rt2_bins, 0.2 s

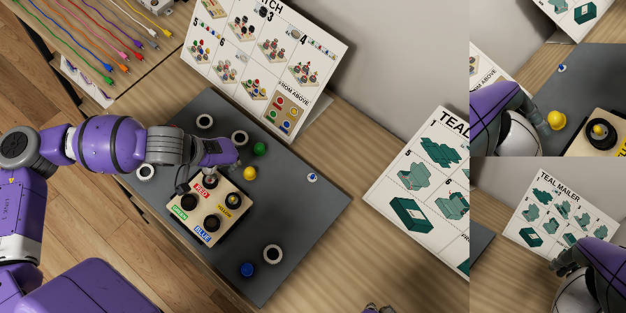R 500 -180 269, 0 0 -100, 100 0 0, 96, tips 15 -12 123, 21 106 124, 4 106 125, -13 107 122. L 559 227 94, 0 0 -100, -96 28 0, 15, tips 15 -26 124, 15 -68 126, 7 -43 72, -10 -41 66. Base. Camera 350 -79 987, 26 33 -91, 77 -63 0

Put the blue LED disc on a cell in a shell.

0 128 128 128 128 128 128 0 128 128 128 128 128 128 128 128 128 128 128 128 157 106 130 129 130 124 217 128 128 128 128 128 128 128 128 129 128 128 128 128 128 128
